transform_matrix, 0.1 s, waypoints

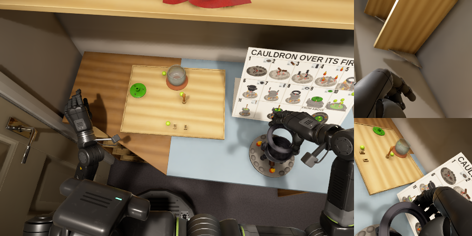R 348 -483 203, -2 6 -100, 87 50 1, 94, tips 14 -12 123, 21 97 125, 4 96 125, -13 92 121, -28 92 108. L 521 213 153, 94 26 -24, -23 -9 -97, 22, tips 15 -21 124, 15 -72 125, 7 -43 74, -10 -40 66, -22 -39 60. Base. Camera 120 -179 927, 37 4 -93, 1 -100 -4
right matrix: -0.500 0.866 -0.025 0.348 0.864 0.500 0.055 -0.483 0.060 0.006 -0.998 0.203; gripper: 0.094; thumb: 0.014 -0.012 0.123; index: 0.021 0.097 0.125; middle: 0.004 0.096 0.125; ring: -0.013 0.092 0.121; little: -0.028 0.092 0.108
left matrix: 0.270 -0.228 0.936 0.521 -0.963 -0.091 0.256 0.213 0.027 -0.970 -0.244 0.153; gripper: 0.022; thumb: 0.015 -0.021 0.124; index: 0.015 -0.072 0.125; middle: 0.007 -0.043 0.074; ring: -0.010 -0.040 0.066; little: -0.022 -0.039 0.060
base: 0.000 0.000 0.000

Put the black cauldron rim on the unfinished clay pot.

right matrix: -0.493 0.869 -0.034 0.334 0.868 0.494 0.052 -0.508 0.061 -0.004 -0.998 0.138; gripper: 0.079; thumb: 0.014 0.005 0.127; index: 0.020 0.088 0.126; middle: 0.004 0.090 0.125; ring: -0.012 0.090 0.122; little: -0.028 0.092 0.109
left matrix: 0.269 -0.236 0.934 0.521 -0.963 -0.087 0.255 0.213 0.021 -0.968 -0.251 0.153; thumb: 0.015 -0.022 0.124; ring: -0.010 -0.040 0.065; little: -0.021 -0.039 0.059
